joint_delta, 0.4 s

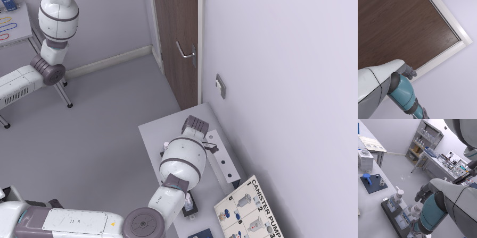R joints 104 52 -110 86 112 -107 -151, 593 -397 173, -1 0 -100, -100 -7 1, 58, tips 21 19 153, 33 97 154, 9 97 154. L joints 77 13 -11 95 46 -66 86, 821 49 769, 30 -96 0, -96 -30 -2, 119, tips 21 14 152, 30 -130 154, 6 -130 154. Torso joints 555. Camera 312 -803 1458, 31 41 -86, 75 -66 -5

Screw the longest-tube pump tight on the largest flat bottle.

R501504501507496504503491t500507500i500496500m500497500 Lt500500500
